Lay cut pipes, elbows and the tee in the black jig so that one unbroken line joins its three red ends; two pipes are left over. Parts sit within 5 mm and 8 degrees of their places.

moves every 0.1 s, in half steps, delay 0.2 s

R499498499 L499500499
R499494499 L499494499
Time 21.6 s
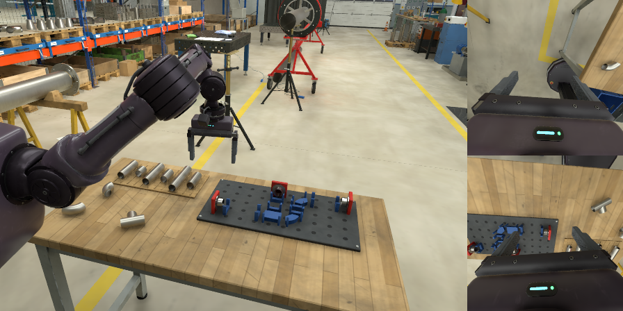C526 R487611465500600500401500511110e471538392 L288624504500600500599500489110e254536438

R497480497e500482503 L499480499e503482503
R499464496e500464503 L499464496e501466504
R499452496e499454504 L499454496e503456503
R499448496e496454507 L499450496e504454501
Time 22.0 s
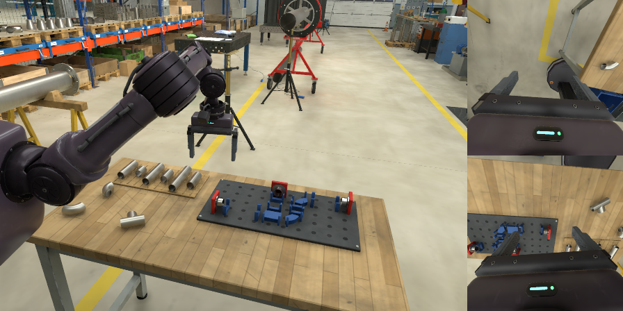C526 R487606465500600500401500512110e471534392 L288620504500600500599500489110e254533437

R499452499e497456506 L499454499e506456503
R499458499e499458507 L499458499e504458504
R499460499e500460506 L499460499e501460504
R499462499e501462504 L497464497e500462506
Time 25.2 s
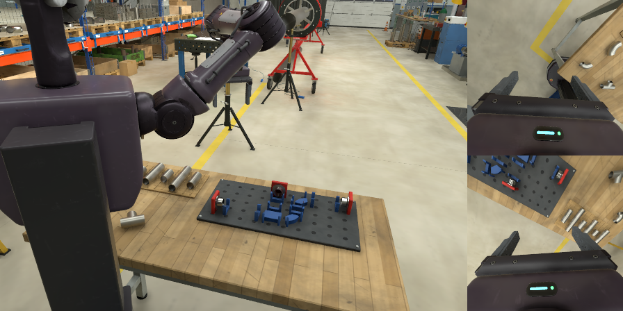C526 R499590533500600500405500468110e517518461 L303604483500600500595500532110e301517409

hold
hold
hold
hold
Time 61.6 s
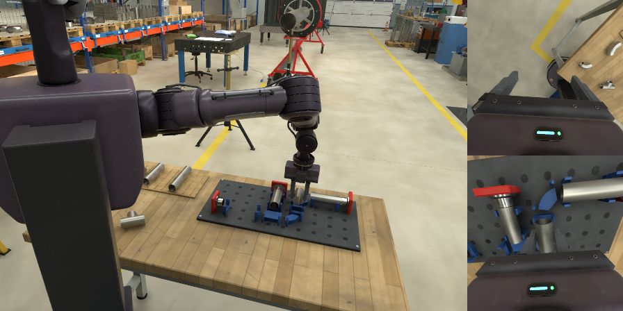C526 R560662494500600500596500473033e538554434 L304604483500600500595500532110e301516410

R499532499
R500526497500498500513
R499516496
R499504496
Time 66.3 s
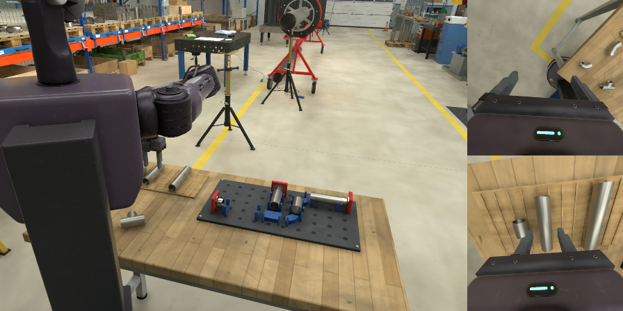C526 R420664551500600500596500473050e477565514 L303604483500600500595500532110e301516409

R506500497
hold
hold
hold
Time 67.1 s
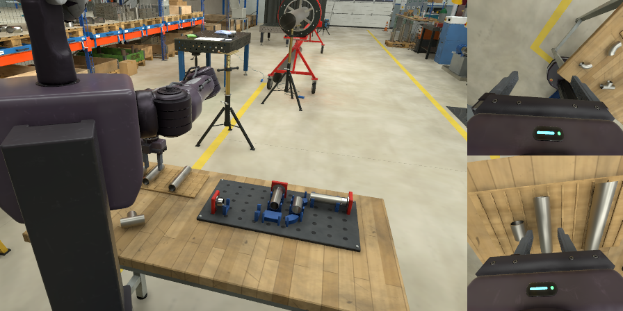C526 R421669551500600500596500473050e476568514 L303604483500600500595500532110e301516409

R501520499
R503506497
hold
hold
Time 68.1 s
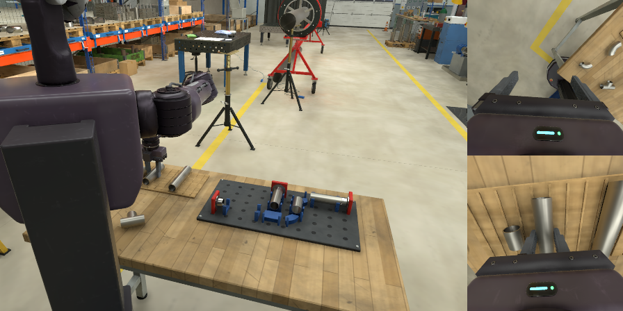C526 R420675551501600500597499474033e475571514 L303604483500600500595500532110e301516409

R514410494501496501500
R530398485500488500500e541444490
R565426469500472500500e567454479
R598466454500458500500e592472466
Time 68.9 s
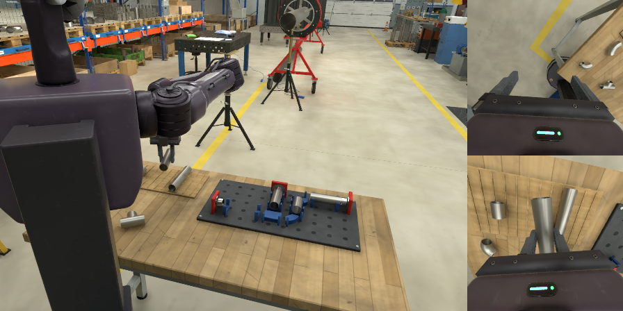C526 R443654541500600501600500508033e505558503 L303604483500600500595500532110e301516409

R605498433500450500500
R605498430499450499500
R601498429499450499500
R598498423500450500500
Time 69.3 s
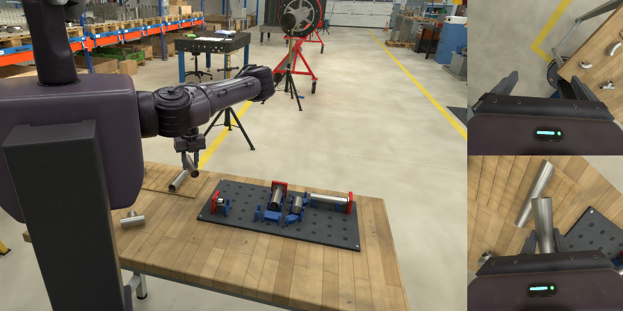C526 R467654528500600501589500545033e525562483 L303604483500600500595500532110e301516409

R594498419500448500500
R593498417500448500500e537524372
R590500415499450499500e525492372
R588500413499452499500e511464377 Le501498507
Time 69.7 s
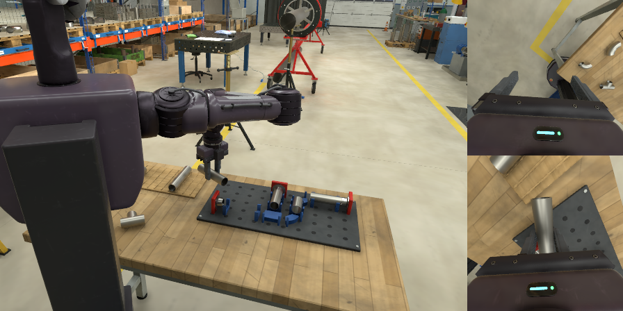C526 R488654511499600501566500576033e537570454 L304604483500600500595500532110e301516409

R580502419501454499500e497448391
R570508429501460499500e489438415
R544520454499474499500e493458456
R519528479499488499500
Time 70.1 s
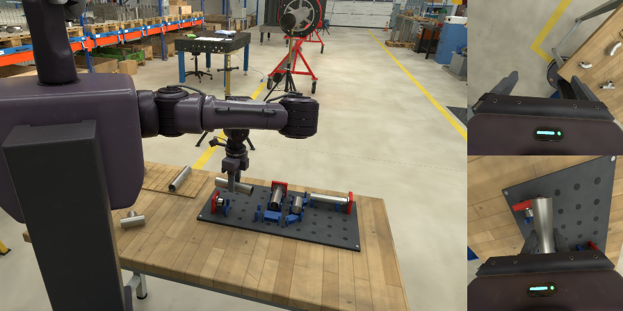C526 R507655493500600500535500594033e538560429 L304604483500600500595500532110e301516410

R506520494
hold
hold
hold
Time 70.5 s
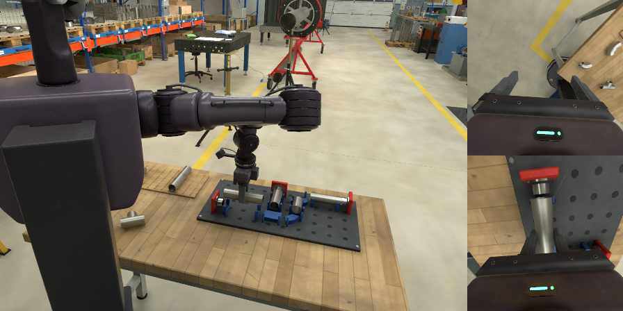C526 R512660489500600500527500596033e537558428 L303604484500600500595500532110e301516410

hold
hold
R496498499 L499500499
hold
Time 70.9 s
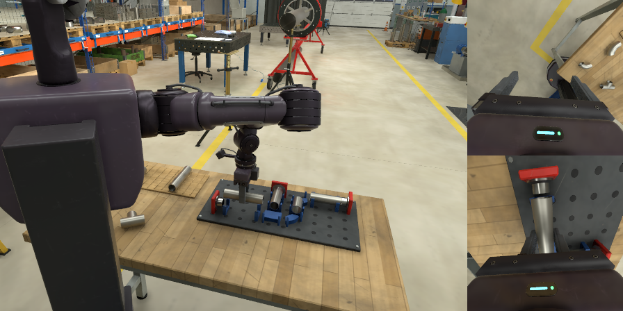C526 R512659489500600500527500596033e537558428 L303604483500600500595500532110e301516410

hold
R497496497501498501500
hold
R500498497
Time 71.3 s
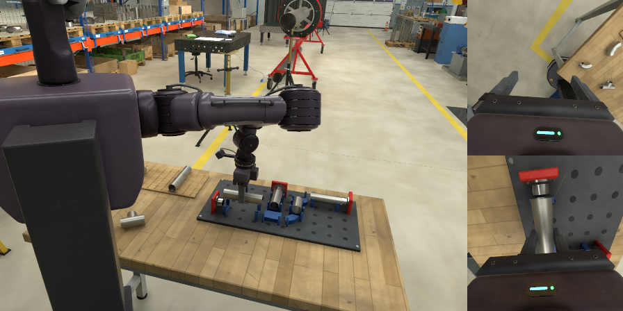C526 R511659489500600500527500596033e537558428 L303604484500600500595500532110e301516410

R500504497
R500512497
R499522499
R497532500
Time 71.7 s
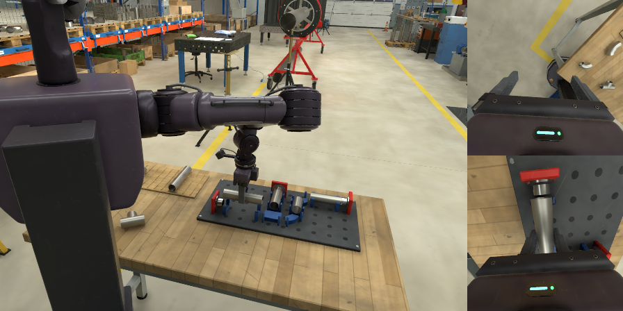C526 R511660489500600500526500596033e537558428 L303604483500600500595500532110e301516410

R496534499
R496530499
R497522497500500500513
R497510497
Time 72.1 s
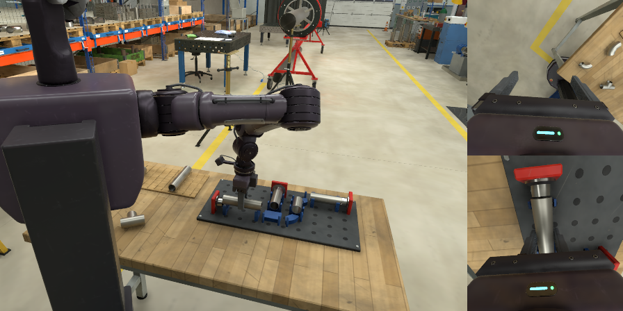C526 R511668489500600500526500596033e538559433 L303604484500600500595500532110e301516410

hold
hold
hold
hold
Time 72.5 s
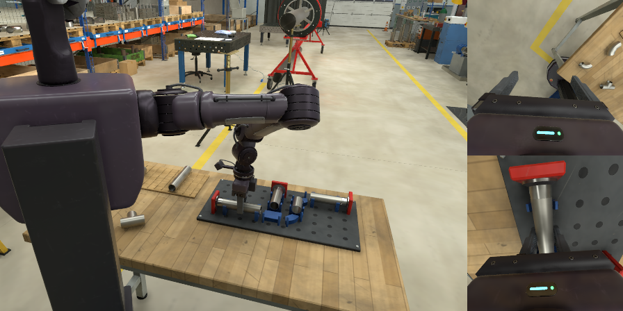C526 R510670489500600500526500596046e538559434 L303604483500600500595500532110e301516410

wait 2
R500470497e499500482
R496440501501502499500e497498472
R474426517501508499500e500504494
R450426538500514500510e504502541
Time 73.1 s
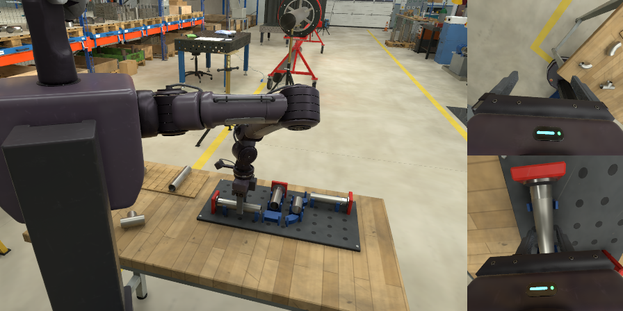C526 R510666489500600500526500596046e538559430 L303604484500600500595500532110e301515410

R426452562497520500500e505502599
R406484575497524500500
R395500575500528500500
R390498568503530500500
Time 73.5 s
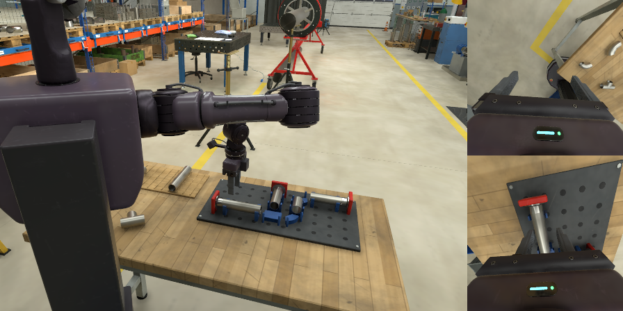C526 R498653499500600500538500593055e538561448 L303604483500600500595500532110e301516410

R385498551500532500500
R381498536500534500500e447532625
R375498516500536500500e438522614
R376498493500536500500e427512605
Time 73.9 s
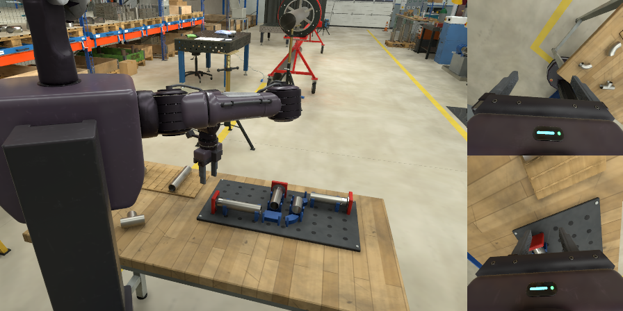C526 R474654513500600500558500581056e530569476 L304604484500600500595500532110e301516409

R380498466500536500500e424494594
R385498445501534501500e419474586
R396498428501532501500e409462578 Le500500506
R403498416500532500500e393452574
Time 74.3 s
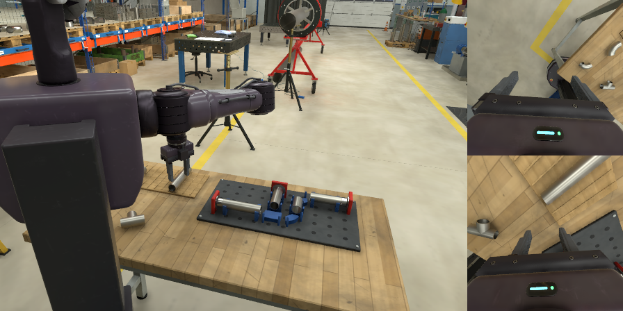C526 R447654510500600500578500563056e513567497 L303604484500600500595500532110e301516409

R410500409500530500500e381446567
R419506406500528500500e374470554
R436530420500522500500e386510539
R451554439499516501500
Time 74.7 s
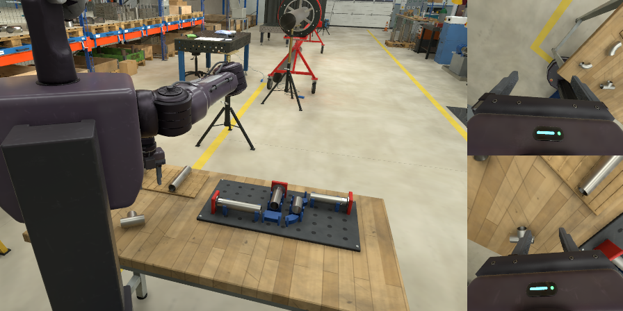C526 R426654492501600501590499544056e487558511 L303604483500600500595500532110e301516409

R472556466499510501500
R493544487
R503524497
hold
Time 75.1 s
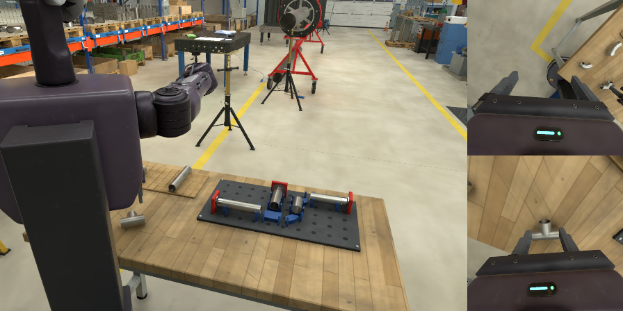C526 R416663481501600500594499534056e474564514 L303604483500600500595500532110e301516409

R501500499
hold
hold
hold
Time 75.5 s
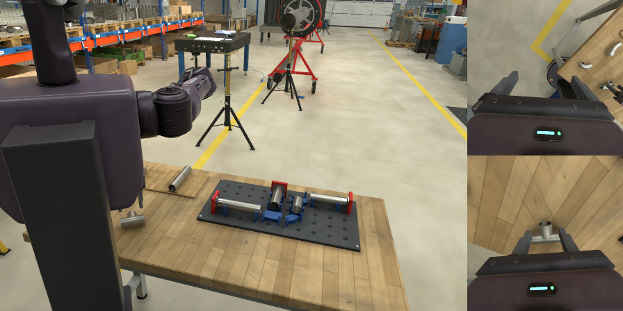C526 R417666481501600500594499534056e474567515 L303604483500600500595500532110e301516409

R503498500
R506498500
hold
hold
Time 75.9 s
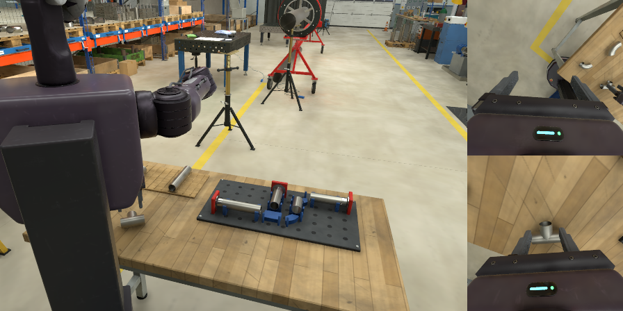C526 R417666481501600500594499534056e474567515 L303604483500600500595500532110e301516409

hold
R501524499501502501500
R503548497
R503550497
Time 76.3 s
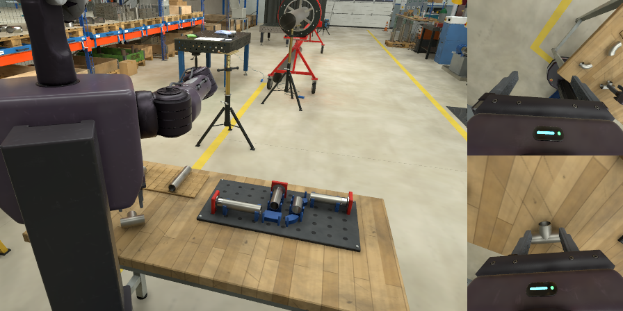C526 R417666481501600500594499534056e474567514 L303604483500600500595500532110e301516409

R501536499500500500467
R501520499
R501508499
hold
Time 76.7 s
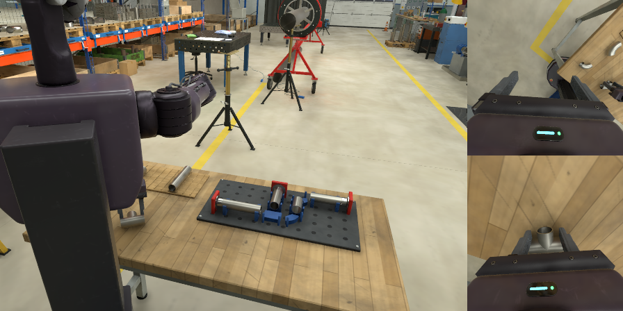C526 R417677481501600500594499533056e473573514 L303604483500600500595500532110e301516409

hold
hold
hold
hold
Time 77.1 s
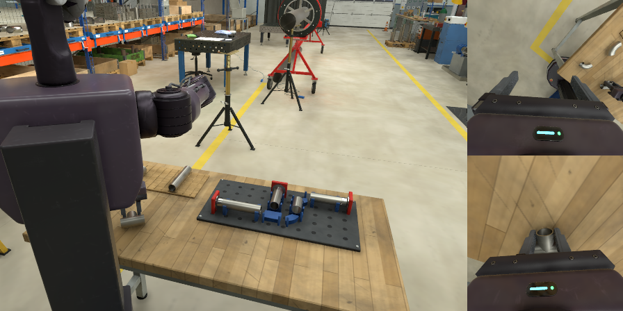C526 R417677481500600500594500533033e473574514 L303604483500600500595500532110e301516409

hold
R501470499
R504438499e510458502
R508410503e518438499
R517396511500502500500
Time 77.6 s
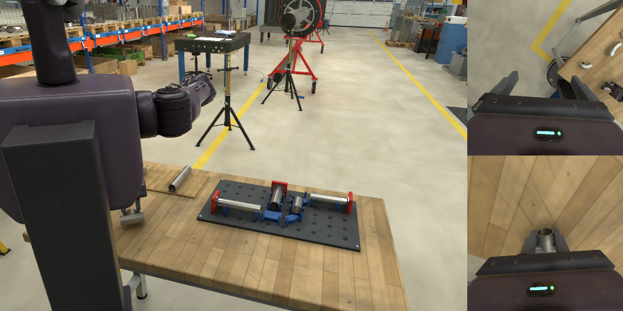C526 R417671482500600500594500533033e474569514 L303604483500600500595500532110e301516409

R548420537499508499500
R579456563499512499500
R595484577499514501500
R603496579500514500500
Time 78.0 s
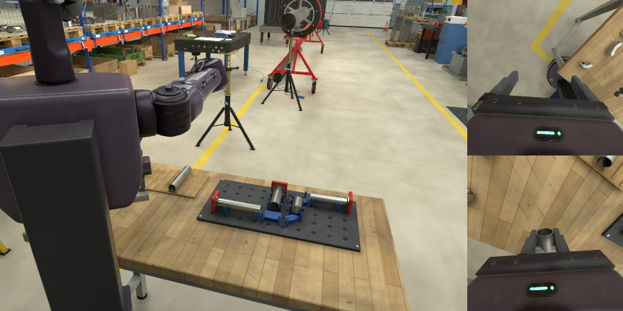C526 R426654490500600500596500528033e492558510 L303604483500600500595500532110e301516409

R605498573501516499500
R605498567501516499500e593508423
R608498559500516500500e579510420
R614498551500516500500
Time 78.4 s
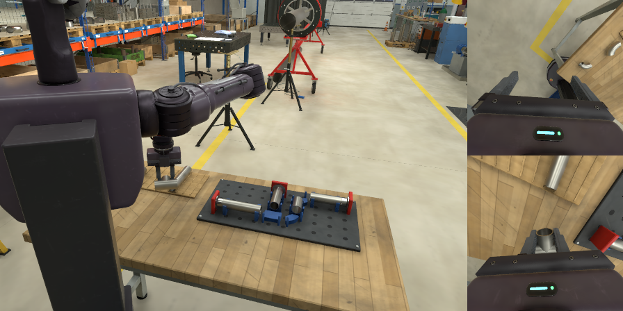C526 R449654507500600500599500517033e517560493 L303604484500600500595500532110e301516409

R620498536501518499500
R623498522501518499500
R626498505501518499500
R625498490499518499500
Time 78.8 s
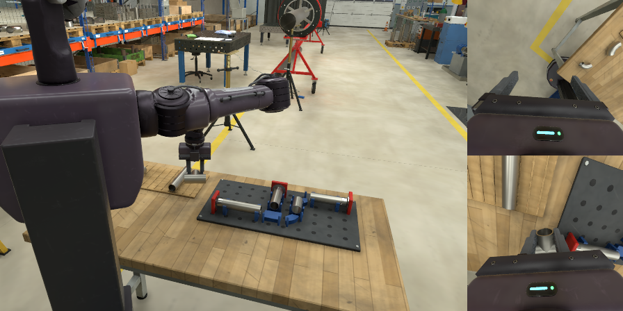C526 R475654515500600500600500504033e532565472 L303604483500600500595500532110e301516409

R622498473499518499500e528516403
R616498459501516499500e519496403
R615498449501516499500e514474403
R611498442500516500500e504452412 Le501498504
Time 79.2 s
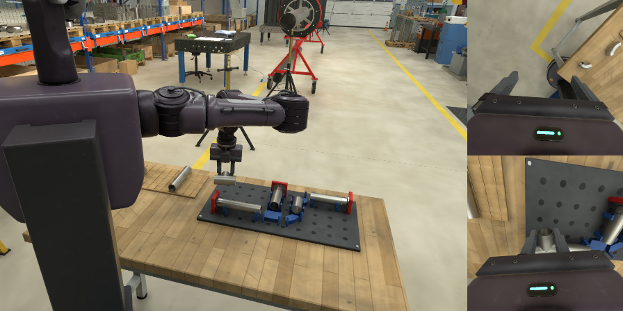C526 R502654510499600500600500491033e538569449 L304604483500600500595500532110e301516409

R610498435499516499500e497434419
R604498432500514497500e489436426
R594500436501512499500
R583506441500512500500
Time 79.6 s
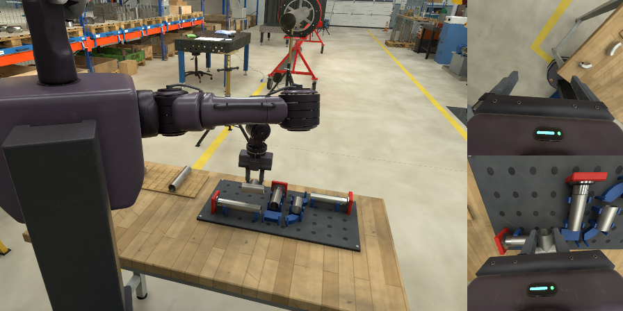C526 R527654497500600500598500479033e537557430 L304604483500600500595500532110e301516410

R553522459
R523532480499504499500
R504520493
R500504497
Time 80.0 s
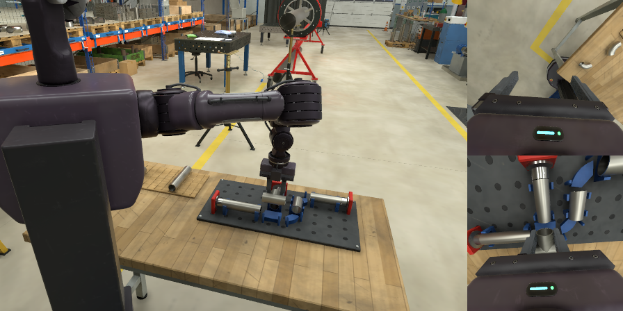C526 R539659488500600500596500473033e536554424 L304604483500600500595500532110e301516410

hold
hold
hold
hold
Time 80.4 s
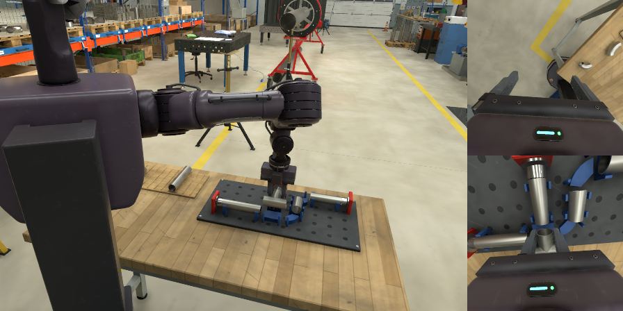C526 R539659488501600499596499473033e536554424 L303604483500600500595500532110e301516410

R496498499
hold
hold
hold
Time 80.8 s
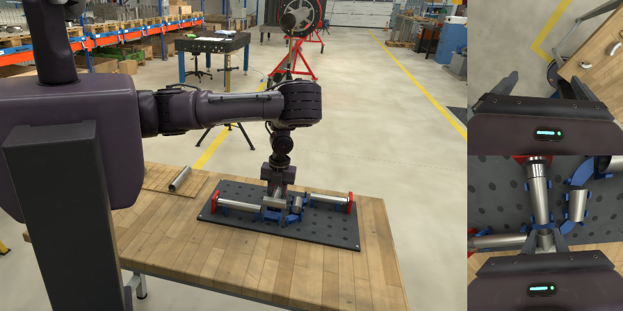C526 R539660488501600499596499473033e536554424 L304604484500600500595500532110e301516410

R497508494
R497520494
R499528499501498501500
R499534501
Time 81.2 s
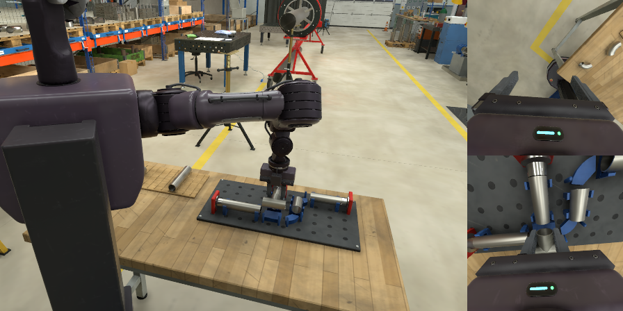C526 R539662488500600500596499473033e536554425 L303604483500600500595500532110e301516410

R496532501e505516517
R496526501501500499513
R497516500
hold
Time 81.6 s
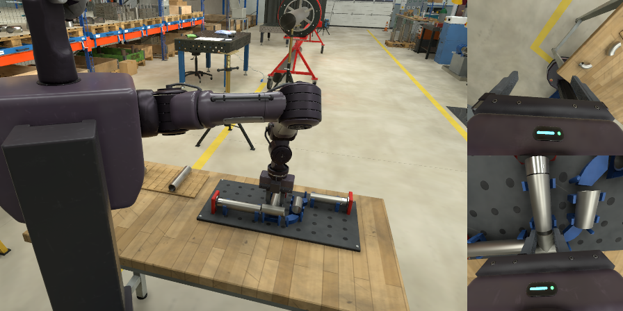C526 R538669489500600500596500474033e537557428 L304604484500600500595500532110e301515410

R499498496
hold
hold
hold
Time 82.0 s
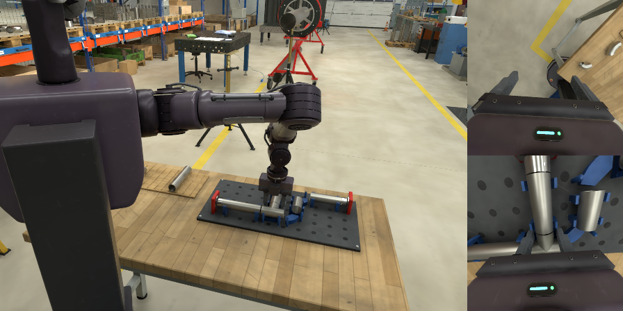C526 R538670489500600500597500474046e537557428 L303604483500600500595500532110e301515410

hold
R499498499
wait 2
R499472499
R494444500
R474426508
R447422524500498500510e499500499
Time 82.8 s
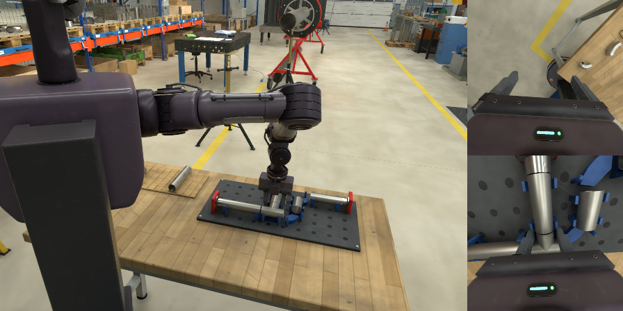C526 R538666489500600500597500474046e537555426 L304604484500600500595500532110e301515410

R420450539499496501500e507514527
R399482551499494501500e512522561
R391498557499494499500
R389500556500494500500
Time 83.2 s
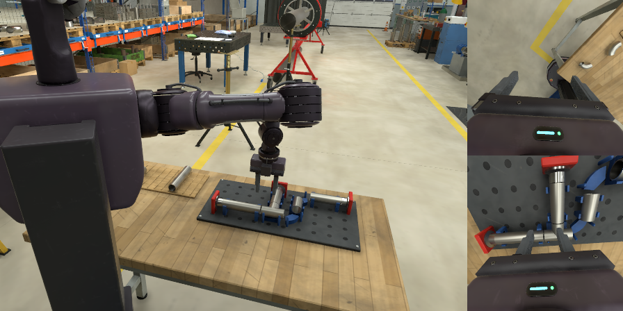C526 R525654495500600500597500476046e538557431 L303604483500600500595500532110e301516410

R388498548500494500500
R386498544500494500500
R385498543500494500500
R384498541500494500500
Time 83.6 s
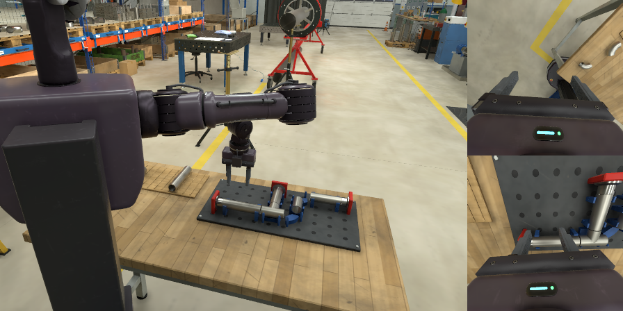C526 R501654508501600500598499480056e538562452 L304604484500600500595500532110e301516410

R382498540501494501500
R382498534501494501500
R382498529500494500500e438522608
R380498523500494500500e425508607
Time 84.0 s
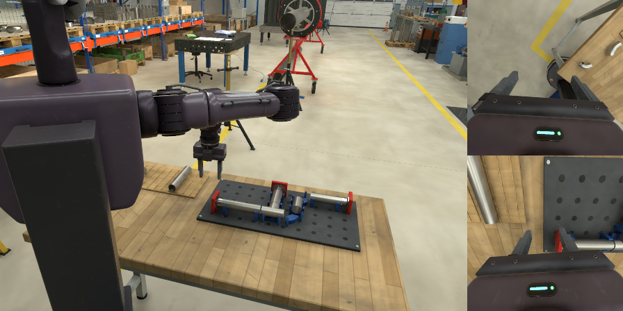C526 R475654517500600500599500485056e529569476 L303604484500600500595500532110e301516409

R377498520501494501500e413490602
R377498514500492500500e407470594
R380498512500492500500e395456584
R378498507500494500500e382448574
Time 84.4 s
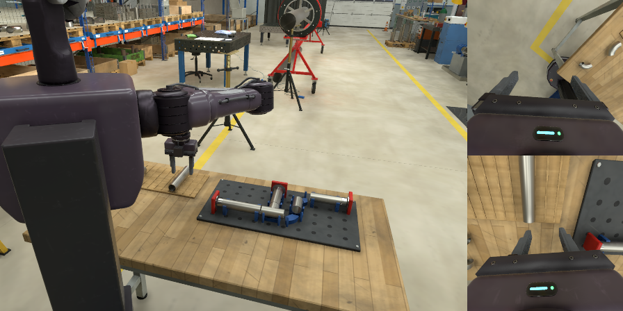C526 R448654522500600500599500489056e511567498 L303604484500600500595500532110e301516409

R380498503501494501500e381450558
R380498500501494501500e384472544
R378498496501494501500e379486534
R378498493500494500500e374484523
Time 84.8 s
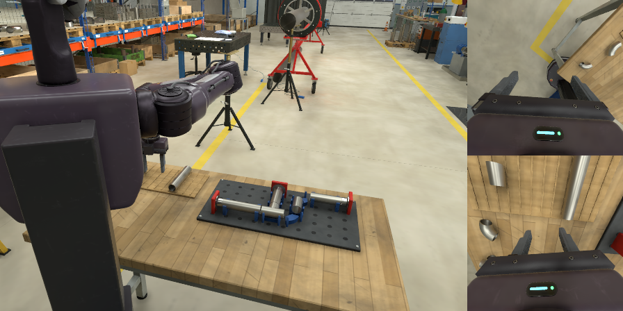C526 R422654525501600500600499494056e485558512 L303604483500600500595500532110e301516409

R378500493500494500500e374492512
R383506492500494503500e384508502
R405530492500494503500
R432554494
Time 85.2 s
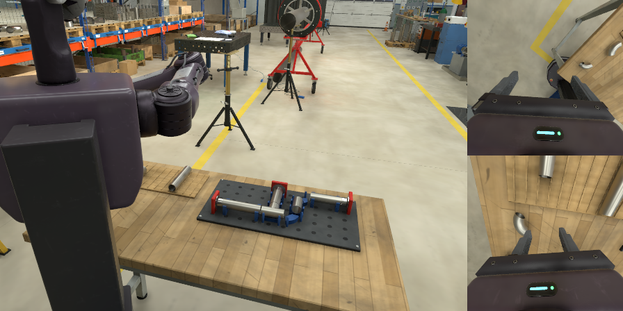C526 R394654524501600500600499499056e459556515 L303604483500600500595500532110e301516409

R466556497
R493544499
R504522499
R504506499
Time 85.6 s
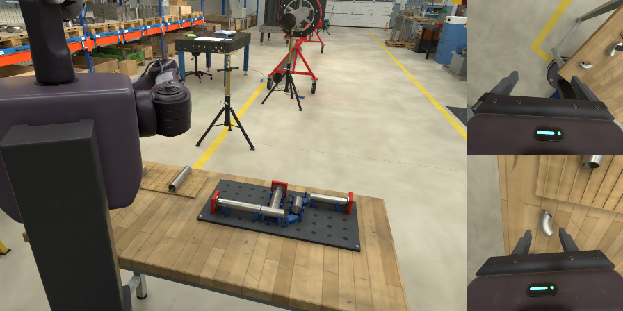C526 R381664523501600500600499501056e447563513 L303604483500600500595500532110e301516409

hold
hold
hold
hold
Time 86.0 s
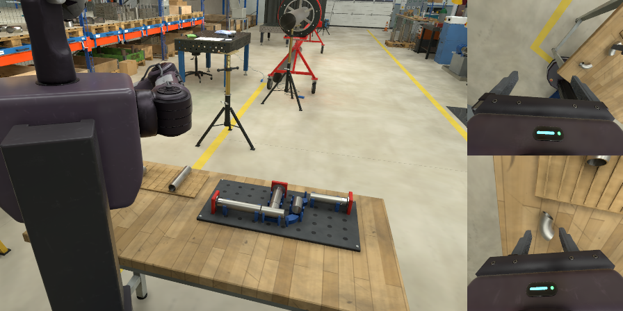C526 R381666523500600500600500501056e447564514 L303604483500600500595500532110e301516409

R506498500
R508498500
hold
hold
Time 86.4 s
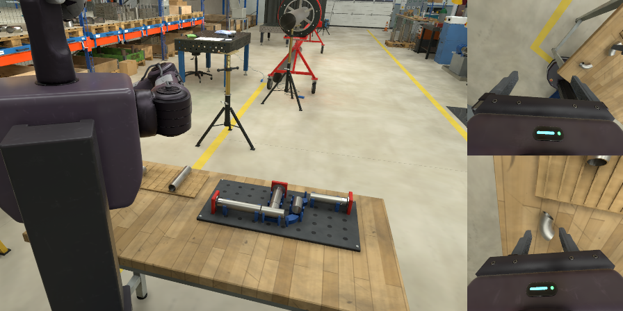C526 R382666523500600500600500501056e448564514 L303604483500600500595500532110e301516409

hold
R501524499500496500500
R501546499
R503548497500496500500
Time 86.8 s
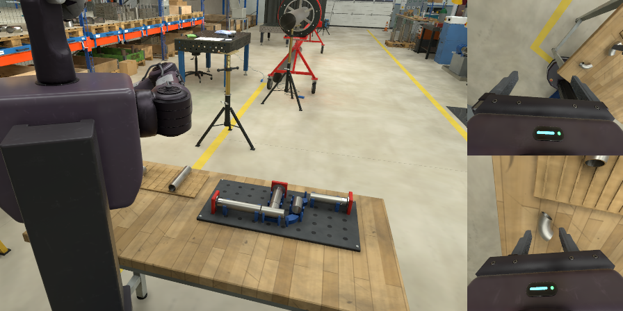C526 R382667523500600500600500501056e447565514 L303604483500600500595500532110e301516409

R501536499500498500467
R503522497
hold
hold
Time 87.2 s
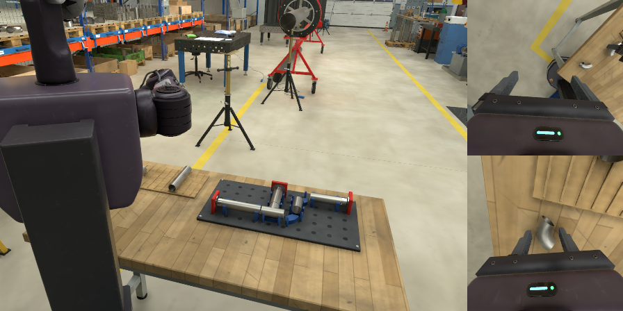C526 R382677523501600499600499503056e445570513 L303604483500600500595500532110e301516409

hold
hold
hold
hold
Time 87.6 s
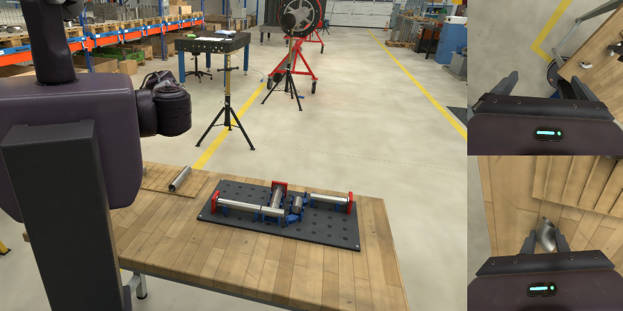C526 R382677523500600500600500503036e445570513 L303604483500600500595500532110e301516409

R501470499
R504438499
R510406499501502501500e524444504
R525394497500504500500e535436505 Le500502508
R568418495499510499500e568454506
